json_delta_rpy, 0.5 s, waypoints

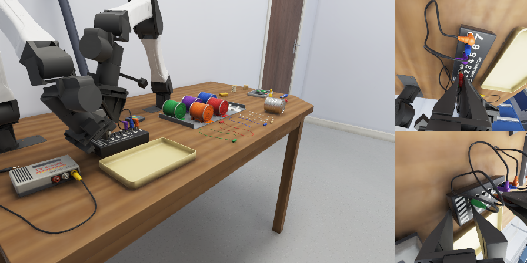R 280 -141 30, 2 53 -85, 2 85 53, 43. L 266 -73 81, 0 -29 -96, 100 -3 1, 10. Camera 878 -446 314, -59 72 -36, 77 64 3

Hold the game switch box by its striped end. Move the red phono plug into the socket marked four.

{"right": {"position": {"x": 0.0, "y": 0.3, "z": 0.0}, "grip": 0.55}, "left": {"position": {"x": -1.1, "y": 14.9, "z": -5.3}, "rotation": {"roll": 0.4, "pitch": 0.1, "yaw": -0.3}, "grip": 0.00}}
